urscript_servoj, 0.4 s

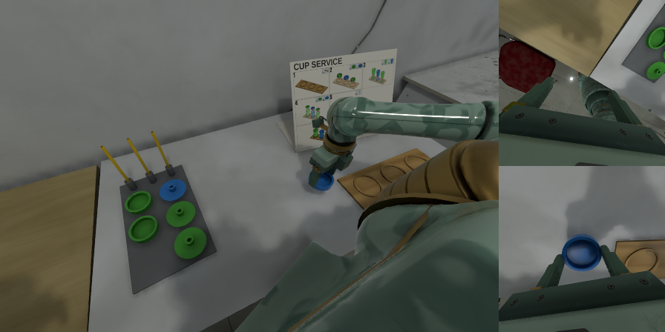R joints 113 111 -119 133 102 -95 62, 279 -452 67, 0 0 -100, -15 -99 0, 69. L joints 130 66 -102 135 144 -112 103, 366 257 245, 0 0 -100, -2 -100 0, 102. Torso joints 246. Base. Head -43 49. Camera 163 -53 522, 48 -45 -75, -68 -73 0
servoj([1.9802, 1.9416, -2.0854, 2.3192, 1.7870, -1.6555, 1.0734]) # right
rq_move(96) # right
servoj([2.2674, 1.1453, -1.7810, 2.3523, 2.5146, -1.9489, 1.8063]) # left
rq_move(19) # left
set_torso([0.246])
set_base([0.000, 0.000, 0.0000])
set_head([-0.7514, 0.8523])

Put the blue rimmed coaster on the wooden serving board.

servoj([1.9650, 2.1900, -1.9693, 2.1612, 1.8615, -1.7221, 0.7955]) # right
rq_move(118) # right
servoj([2.2480, 1.1469, -1.7549, 2.3542, 2.5215, -1.9650, 1.8199]) # left
set_base([0.000, 0.000, 0.0002])
